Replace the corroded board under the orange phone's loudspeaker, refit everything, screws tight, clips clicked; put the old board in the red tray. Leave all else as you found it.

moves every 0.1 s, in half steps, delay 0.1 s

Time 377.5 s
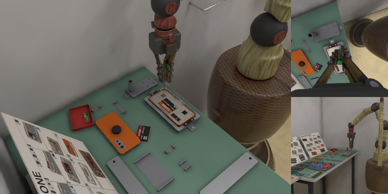C546 R507653422499600500596501528010e590529455

R502504504500612500500
R502504504499612498500
R502504504499614498500
R504504503500614500500
R504504503500614500500
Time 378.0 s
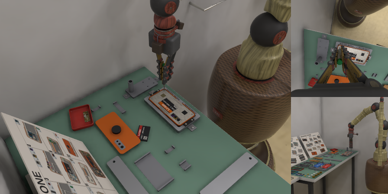C546 R507653423500600500573500431010e590529455

R504504503500612500500
R504504503499612498500
R504504503499614498500
R504504503500614500500
R504504503500614500500
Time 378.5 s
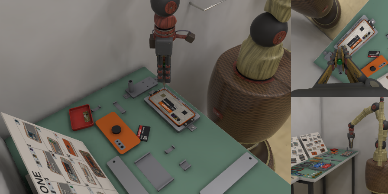C546 R507653423500600499477499403010e590529455

R504504503500612500500
R504504503500612500500
R503504501500614500500
R503504501500614500500
R503504501500612500500
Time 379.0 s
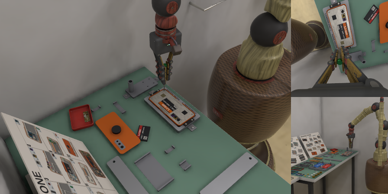C546 R508653422499600499405499470010e591529455

R503504501500612500500
R503504501500614500500
R503504501499614498500
R503504501499606498500
R503504501500568500500
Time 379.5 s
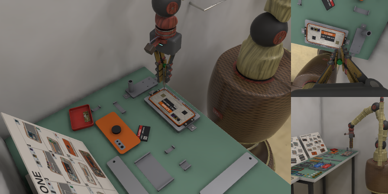C546 R507653422499600499426500567010e591529455

hold
hold
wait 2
R502496504
R501488502497492499500
R501486502498452501500
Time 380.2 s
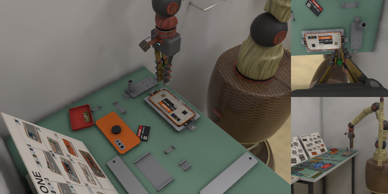C546 R507653422499600500440499580010e591529455

R502492504500410500500
R504496503500388500500
R501498502500384500500
R502496504500384500500
R502498504500384500500
